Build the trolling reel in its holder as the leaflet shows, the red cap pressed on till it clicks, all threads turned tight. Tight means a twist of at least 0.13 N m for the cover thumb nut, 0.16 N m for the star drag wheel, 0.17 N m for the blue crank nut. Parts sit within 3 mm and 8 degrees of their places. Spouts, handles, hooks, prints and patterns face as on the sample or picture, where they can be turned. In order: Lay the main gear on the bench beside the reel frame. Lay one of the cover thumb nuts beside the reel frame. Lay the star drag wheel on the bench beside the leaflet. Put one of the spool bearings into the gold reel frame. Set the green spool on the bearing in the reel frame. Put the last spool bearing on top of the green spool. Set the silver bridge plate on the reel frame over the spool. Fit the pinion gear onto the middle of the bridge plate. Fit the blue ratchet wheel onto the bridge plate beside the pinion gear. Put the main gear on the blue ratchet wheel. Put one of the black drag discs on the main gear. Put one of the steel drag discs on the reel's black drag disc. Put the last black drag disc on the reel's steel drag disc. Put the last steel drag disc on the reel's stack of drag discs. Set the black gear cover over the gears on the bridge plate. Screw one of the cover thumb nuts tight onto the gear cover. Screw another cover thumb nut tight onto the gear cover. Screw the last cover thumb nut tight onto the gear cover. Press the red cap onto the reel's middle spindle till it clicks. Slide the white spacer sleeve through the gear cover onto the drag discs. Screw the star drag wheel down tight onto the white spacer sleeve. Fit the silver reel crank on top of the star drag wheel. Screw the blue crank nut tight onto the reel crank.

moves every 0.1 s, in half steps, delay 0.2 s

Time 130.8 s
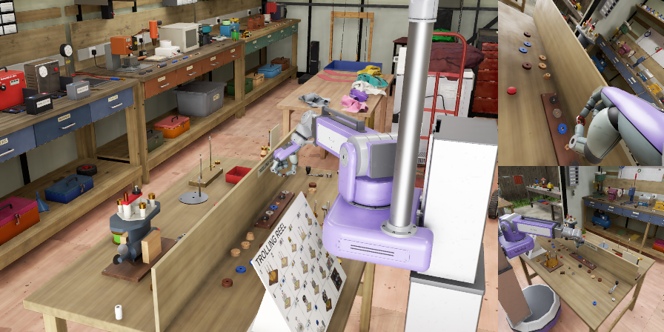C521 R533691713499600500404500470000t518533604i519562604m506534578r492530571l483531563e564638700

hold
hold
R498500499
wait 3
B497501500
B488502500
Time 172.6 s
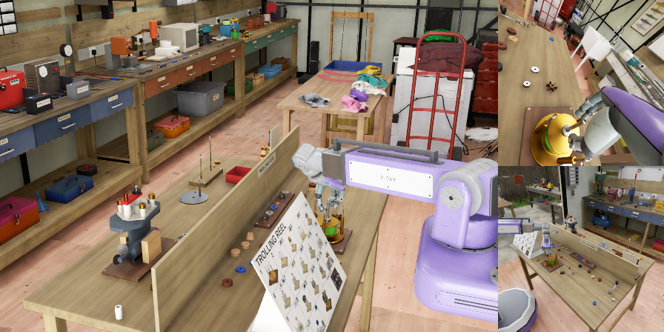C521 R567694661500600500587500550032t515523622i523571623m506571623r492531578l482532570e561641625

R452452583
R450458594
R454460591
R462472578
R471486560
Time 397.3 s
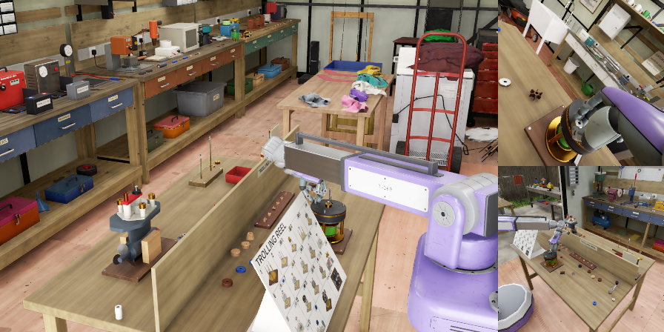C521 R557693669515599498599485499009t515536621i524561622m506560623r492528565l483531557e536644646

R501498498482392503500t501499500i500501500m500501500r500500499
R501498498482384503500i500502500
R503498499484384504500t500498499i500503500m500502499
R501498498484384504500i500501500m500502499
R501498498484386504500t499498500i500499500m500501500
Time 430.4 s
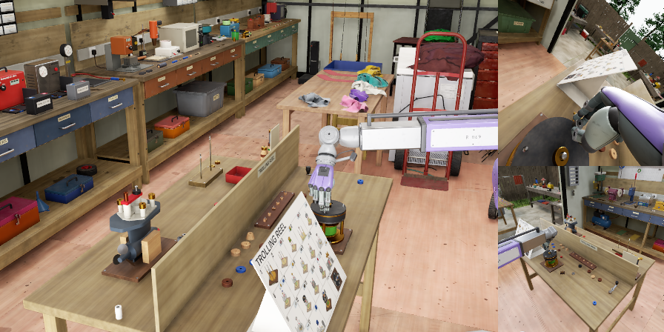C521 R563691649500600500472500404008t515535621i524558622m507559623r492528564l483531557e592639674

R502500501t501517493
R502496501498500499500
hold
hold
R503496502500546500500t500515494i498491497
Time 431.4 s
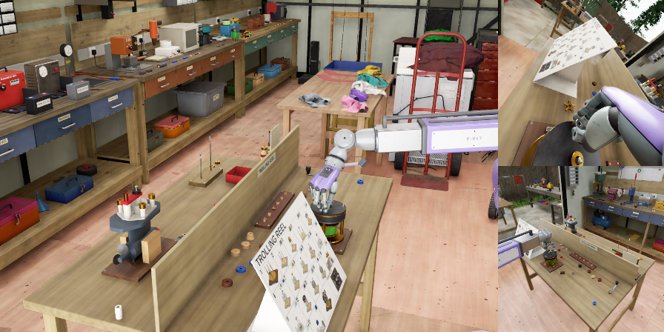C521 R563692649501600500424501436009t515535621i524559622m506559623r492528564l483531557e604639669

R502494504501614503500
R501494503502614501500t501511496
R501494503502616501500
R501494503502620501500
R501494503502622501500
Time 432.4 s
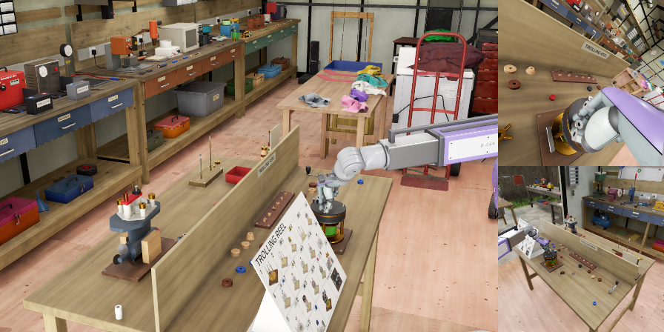C521 R563692649500600500474500597009t515534622i524557622m506558622r492528564l483531557e601639630

R503494502501586498500t500505499i500498500m500499500r500500499
Rt501500500i500501500m500501500r500500501
R503494502498476499500t501500500r499500500
R503496502498422499500t501500499i500501500r500500499
R504498500498388499500t500500499i500501501m500501500r500500499
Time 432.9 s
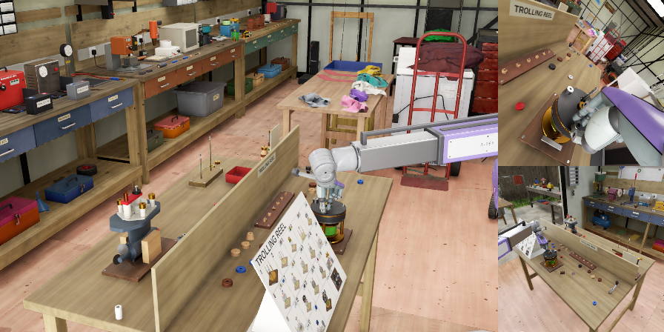C521 R563692649500600501540499591012t515531622i524558622m506559622r492528565l483531557e580640627

R503498499499380502500t500499500i500503501m500503500
R503498499499378502500t499497500i500504501m500504500
R503498499499378502500t499497500
R504498500499376502500t500498499i500503500r500500503l500500502
R503498502499376502500t500501500i500503500m500502501r500501506l500499505
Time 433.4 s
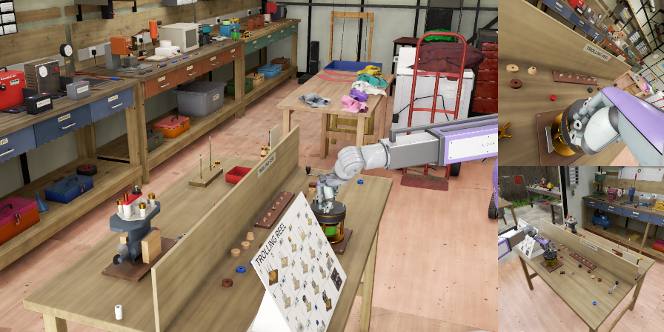C521 R563692649501600500452500588017t515529622i524561623m506562622r492528565l483531557e601639630

R503498502498378503500l500501507
R502498501498380503500l500500507
R501496503498384503500r499502505l500502508
R500496504498386503500r499502506
R500496504496382502500l500502505
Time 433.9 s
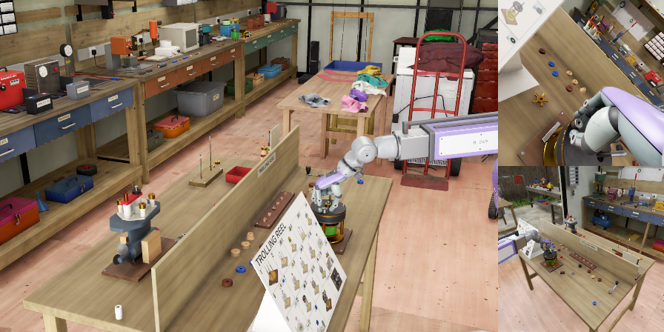C521 R563692649501600501400501505020t515529622i524565623m506564623r492529571l482531564e616639650

R499496502496380502500t500501500i500499500r500501503l500501504
R499496502496378502500t500504500i500494499m500496500
R499496502497380501500t500505500m500495500
R501496503497406501500t500505500i500495499m500495500
R501496503497446501500i499499500m500499500
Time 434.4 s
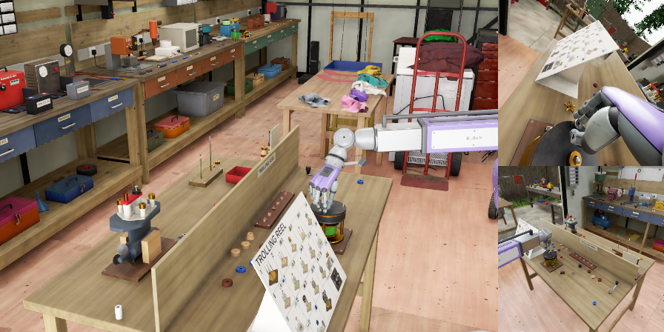C521 R563692649500600501433501425018t515530622i524563623m506564623r491532578l482532570e604639670

R502498501497508501500t500505498i499496499m500498499r500499498l500500499
R502498501500566500500t500510496i499494499m500495498r500499496l501499497
R502498501500606500500m500495497l502499496
R503498502499620502500r500499496l502500496
R502498501499620502500t502510496i498494498m500495497r500499496l502500496
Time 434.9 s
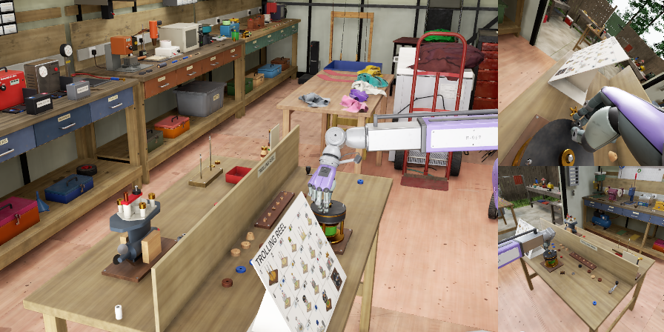C521 R563692649500600500453500412010t515535622i524560622m506560623r492531577l482532569e597639673

R502496501501616503500t502512495i498493498m500494497r500499496l501499496
R502496501502614501500i498492498r500499496l501499496
R502496501502614501500m500494498r500499496l501499496
R502496501502616501500r500499496l501500496
R501496503503618502500r500499496
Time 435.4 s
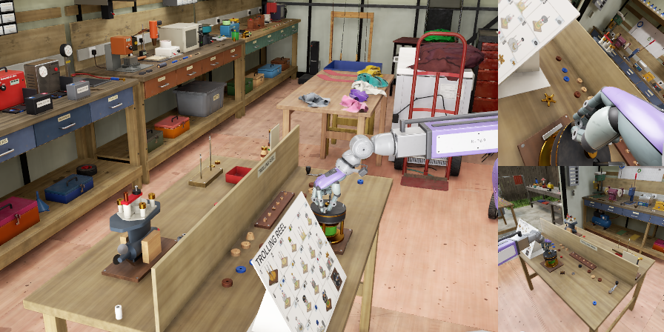C521 R563692649501600499400501501009t516536621i524560622m506560622r492530571l484530562e615639656

R501496503503620502500r500499496l500500498
R501496503502622501500r500500496l500500498
R501496503502622501500
R501496503501622498500
R501498503501620498500t500513495m500496498r500500497l500501500
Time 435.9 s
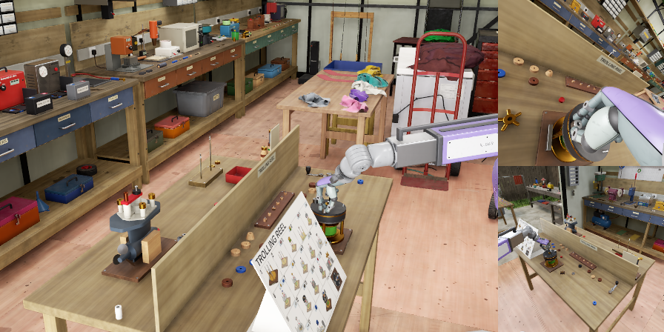C521 R563692649500600500448500585009t516535621i524559622m506558622r492528566l484530557e608639635

R501498503501622498500
R502496501501602498500
R502496501499558497500
R503496502
Rt502512496i499496499m500497499
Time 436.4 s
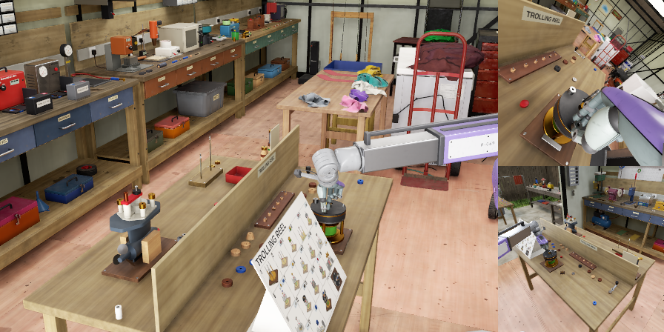C521 R563692649500600501538499592009t515534621i524558622m506558622r492529564l483531556e582640627

Rt503514495
Rt502512496
R503496502499502502500t500504499i500498500m500499500r500500499
R503496502499498502500t499500500i500499500m500500499r500500501
R503498502499462502500t499499500i500501500m500501500r499500500
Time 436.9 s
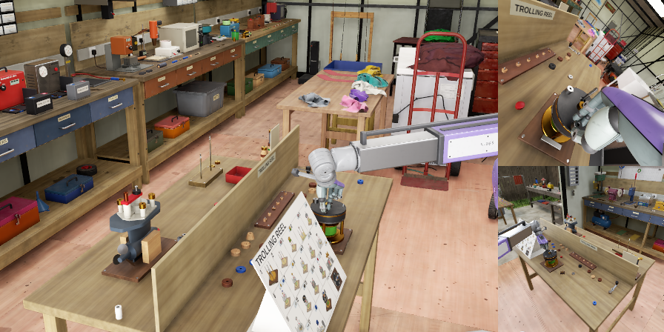C521 R563692649501600501541499591009t515534621i524558622m506559622r492529564l483531556e579640627

R502498501498416499500r500500499
R503498502500386500500t500499499i500502500m500502500r500500499
R503498499500378500500t500498500i500503501m500503500
R504498500499378502500t500497500m500504500
R502498501499378502500t500498500m500502500
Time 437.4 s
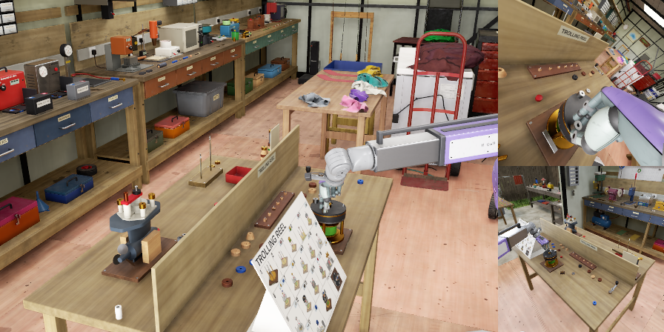C521 R563692649501600500488500599014t515531622i524559622m507560622r492528565l483531556e591639627

R503498502499376502500t500500499i500502500r500500502l500500502
R502498501499378502500t500501500i500504500m500501500r499501506l500500504
R503496502498380503500l499500509
R502496501498382503500m500502501l499501510
R502496504498384503500r500501503l500501506
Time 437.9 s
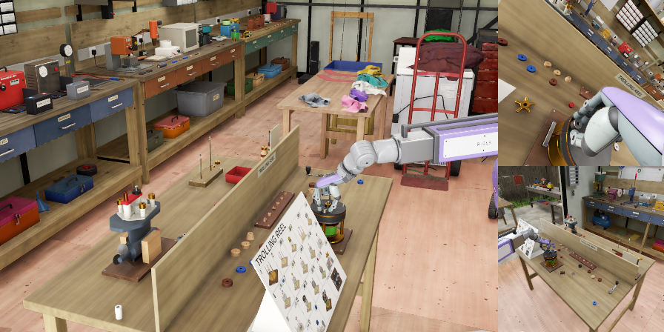C521 R563692649502600501409501542019t515530621i524564623m507564622r492529568l483531559e613639642

R501498503496384502500r500501503l500502504
R501498503496382502500r500501503l500501502
R499496502496380502500i500497500m500499500r500501505l500501505
R499496502496380502500t500504500i500493499m500495500
R499496502497380501500t500505500m500495500l501500503
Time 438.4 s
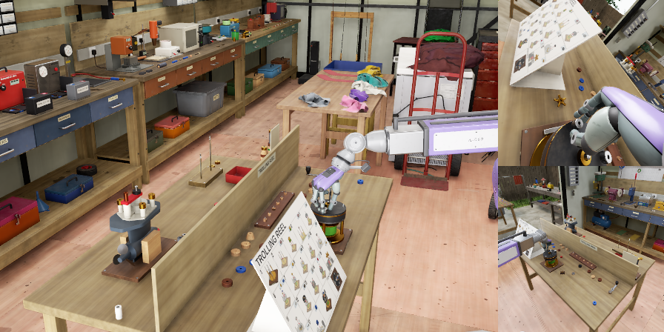C521 R563692649501600501415501447020t515530622i524565623m507565623r492531575l481532567e611639663

R499496502497408501500m500495500
R500496504497450501500t500504500i499500500m500499500
R501496503498516499500t500503499i499497499m500498499r500500499
R502498501498572499500t501508497i499494499m499495498r500499497l501499498
R504498500500608500500t501511496i498491498m499493497r500499496l501499496
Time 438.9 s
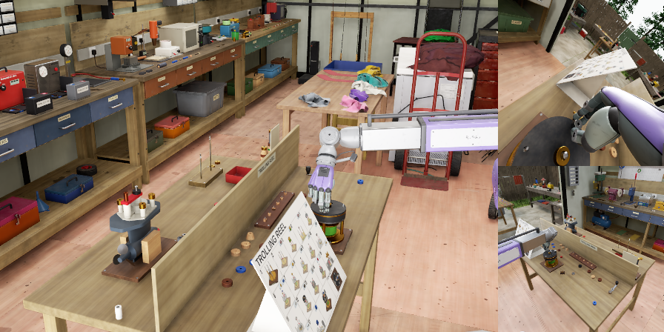C521 R563692649499600500470500405012t515534622i524560622m507561623r492531578l482532571e593639674

R503498502499620502500t501512495r500499496l502499496
R502498501501620503500t502512495i498491498m500493497r500499496l502499496
R502496501501618503500r500499496l502500496
R502496501502614501500r500499496l501499496
R502496501502614501500r500499496l501499496
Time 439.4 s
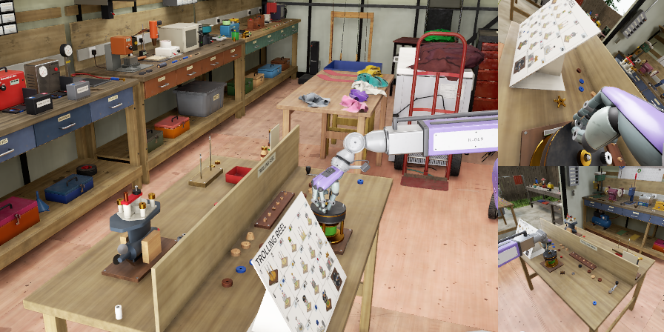C521 R563692649501600500406501465008t515535621i524558622m506559623r492530574l483531565e611639664

R502496501502616501500r500499496l500499496
R501498503502618501500r500499496
R501496503502620501500r500499496
R501496503503622499500m500495498r500499496l500501498
R501496503503622499500
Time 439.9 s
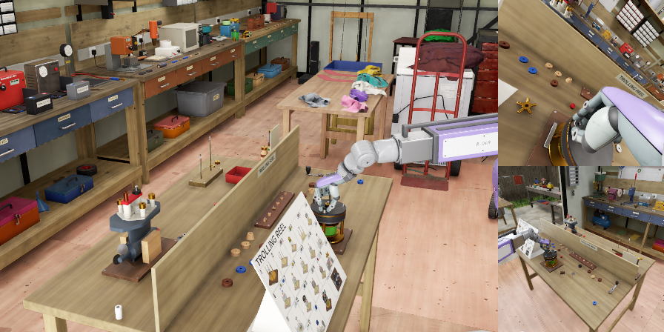C521 R563692649500600499419501558008t515535621i524558622m506559622r492528569l483530559e614639643

R502496501503620499500
R503496502501620498500i499494498m500496498r500501498l501501499
R502496501501622498500
R502496501501596498500
R502496501501554498500t501512496m499497499r499501498
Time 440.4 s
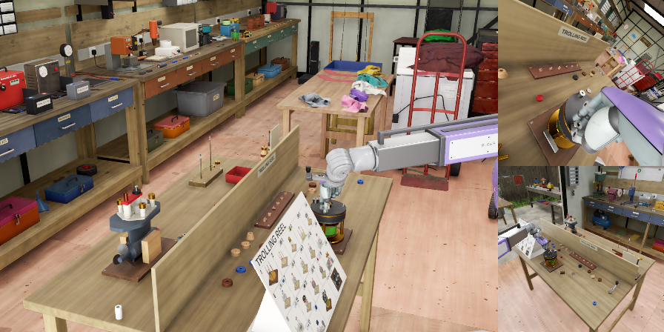C521 R563692649500600500508500600009t515534621i524557622m506558622r492528565l483531557e592639627

R503496502
Ri498495499
Rt502511497r500500498l500500501
Rt502508497i499497499m500498499
R503496502497500501500t501503499i500499500m500499500r500500499l500500501
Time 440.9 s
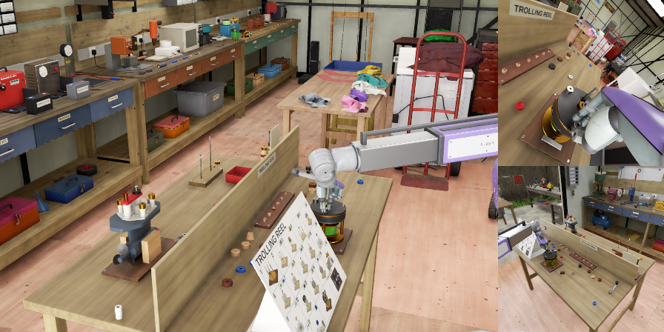C521 R563692649500600501541499591009t514534621i524557622m506558622r492529565l483531556e579640627

R503496502497494501500t500500499i501500500m500501500r500500501l501500500
R503498502498458499500t500499500
R503498502500414500500i500501500m500501500
R504498500500386500500t500499500m500502500r500500499
R504498500499378502500t499498500i500504501m500504500r500500499
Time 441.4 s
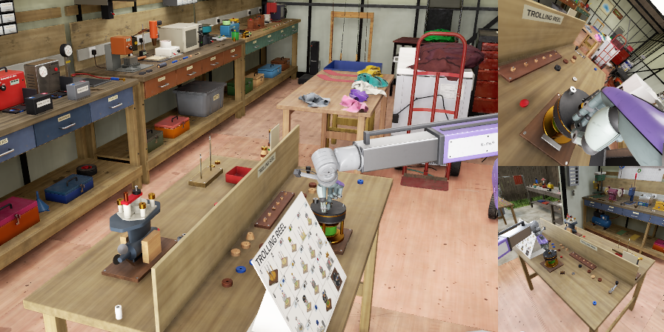C521 R563692649501600500533500594011t514532621i525558622m506559623r492529565l483531556e582639627

R503498499499378502500t499497499i500504501m500504500
R503498499499378502500i500504501
R503498499499378502500t500499500i500504500r499500503l499500504
R503498502498378503500t501501500m500501500r499501506l499500505
R502496504498380503500t501502501i499502500l499500510
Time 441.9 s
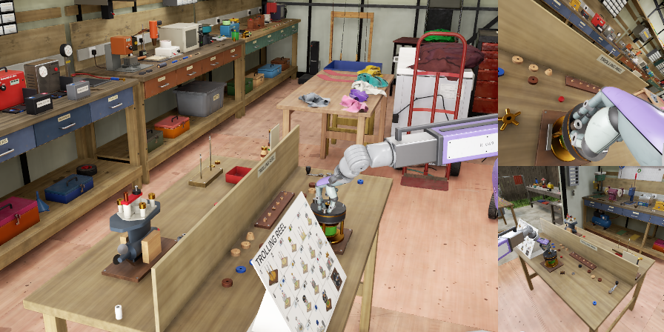C521 R563692649502600500432501573020t514528621i524563623m506564623r492529565l484531556e607639634

R502496504498382503500l500500505
R501496503498384503500r500501503l500501508
R501498503498386503500m501501500r500501503
R501498503496384502500r500501503l500501506
R501498503497380501500t500501500i500497499m501500500r500501504l500501504
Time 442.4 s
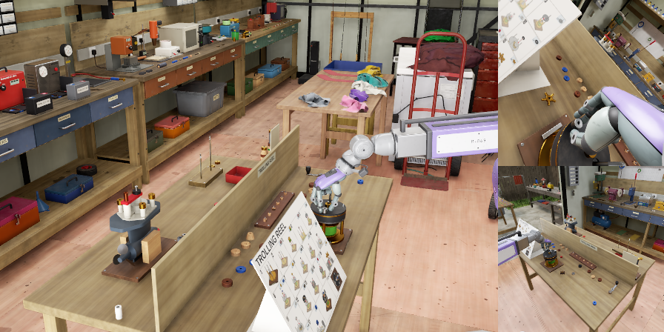C521 R563692649501600501402501482020t515530622i523565623m506564623r492530573l482531566e615639655

R499496502497378501500t500505500i500493499m500496500
R499496502497380501500
R499496502496412500500t500505500i500497500m500496500
Rt500501499i500502500m500499500
R502498501497522501500t501506498i499499500m500498499r500499498l501500499
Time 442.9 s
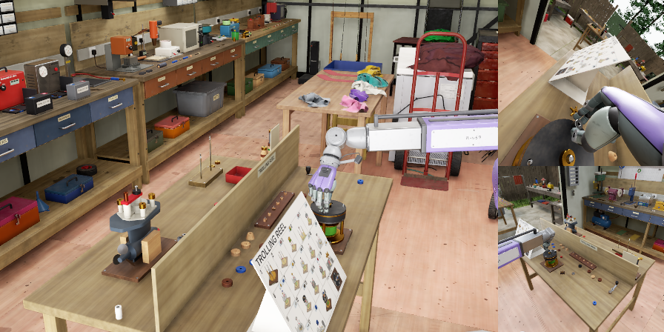C521 R563692649500600501461501408012t515534622i524560622m506562623r492531578l482532570e598639672

R503498502500576500500t501510496i499496499m499496498r500499496l502499496
R504498500500610500500i499495499
R502496501500622500500t502510496i499494498m500495498r500499496l502499496
R502496501501620503500t502511496i499493498m500495498r500499496l502499496
R502496501501618503500t502512496r500499496l501499496
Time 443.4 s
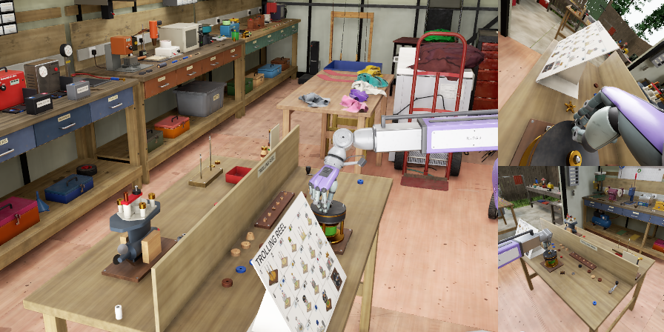C521 R563692649501600500427501432010t515536621i523561623m506560622r492531575l483531567e603639670

R502496501501616503500i499492498r500499496l501499496
R500496500501614503500m500495498r500499496l501500497
R500496500503618502500r500499496l501500497
R500498500502618501500i498492498r500499496
R499496502502620501500
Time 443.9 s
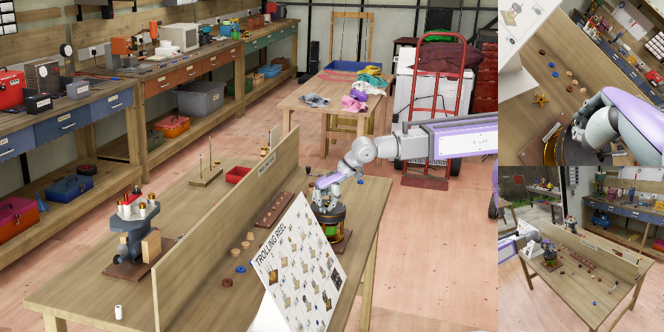C521 R563692649501600499403501524009t515536621i524561622m506560622r492529570l484530561e616639651

R499496502502622501500r500500496l500501499
R501498503503624499500
R501498503503622499500
R501496503502622497500t501514495r500500497l500501499
R501496503502620497500
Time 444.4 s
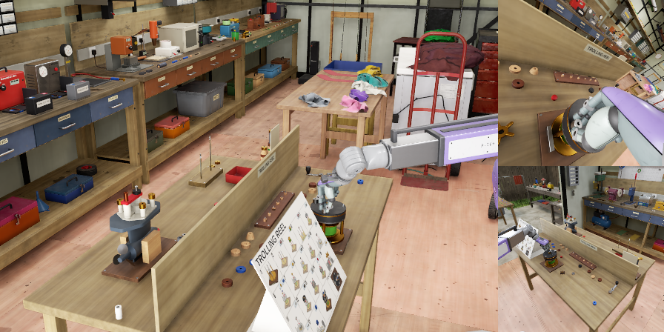C521 R563692649499600499460500592009t515535622i524560622m506559622r492529566l484530558e603639631

R501496503501592498500
R501496503501548498500
hold
R502496504499502497500
hold
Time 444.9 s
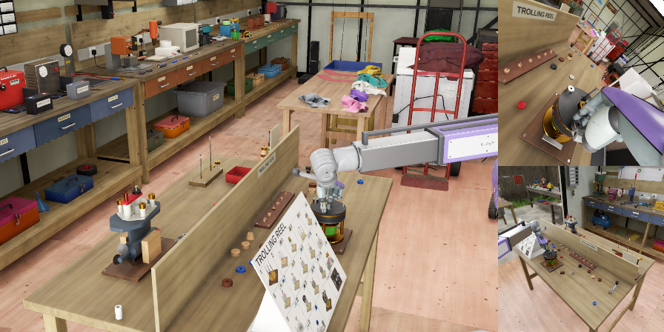C521 R563692649499600501540500592009t513535622i523560622m506559622r492529564l483531556e580640627

Rt503510496i499496499m500497499
R502496504500502500500t501503499i500499500m500499500
R502496504500494500500t500499500i500501500m500501500r500500501
R503498502500454500500r500500501
R503498502498410499500i500502500m500502500r500500499
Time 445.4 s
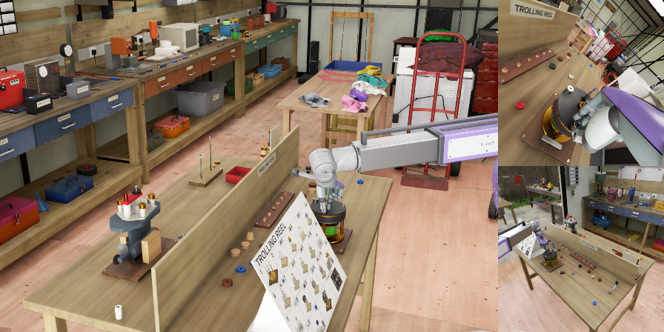C521 R563692649500600501541499591010t513534622i523560622m506559622r492529564l483531556e580640627

R504498500500384500500t500500499i500502500r500500499
R504498500500378500500t500499499i500503500m500503500
R504498500499378502500i500501500m500501500
R503498502499378502500i500499500m500501500
R502498501499378502500t500498500i500500499m500501500r500500503l500499504
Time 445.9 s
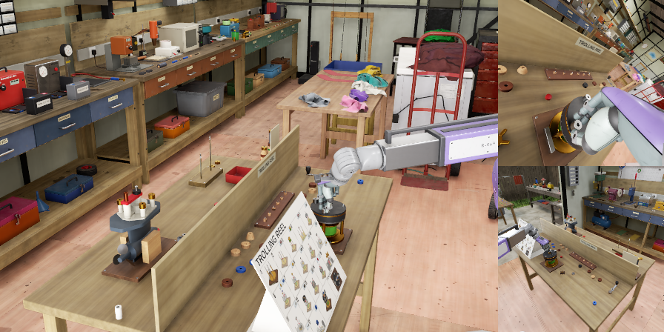C521 R563692649501600500464500593016t514531622i523563623m506562622r493529565l483531557e598639629

R502498501499378502500i500501500m500502501r499501506l499500504
R503498502499380502500t501499501i500502500l499500509
R502498504498384503500i500502500r499500505l499501506
R501498503498386503500m500501500r500501503
R501496503498386503500r500501503l500501502
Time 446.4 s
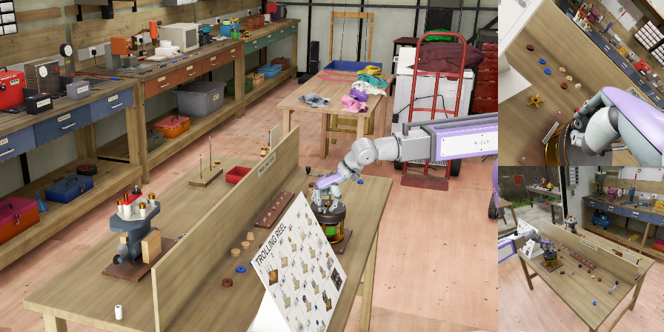C521 R563692649501600501402501518019t514530622i523563623m506564623r492529571l482531563e615639647

R501496503497382501500r500501503l500501502
R501496503497380501500t501503500i500499500m500499500r500502505l500501506
R499498502497378501500t501506499i500496499m500495500
R499498502497382501500t500506499
R499496502496416500500t500505500i500497500m500495500
